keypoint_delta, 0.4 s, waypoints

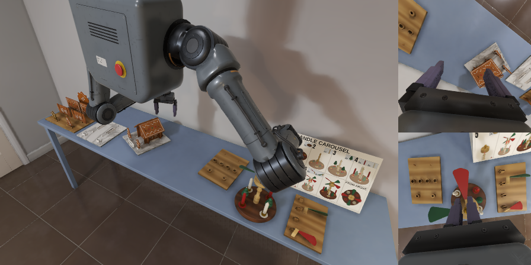R 340 704 724, 17 93 33, 88 0 -47, 16. L -165 659 1076, 0 100 0, -99 0 17, 94. Base. Camera 1755, 2 59 80, 100 -4 0

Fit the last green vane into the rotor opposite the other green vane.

R500500500 L500500500 B509498519
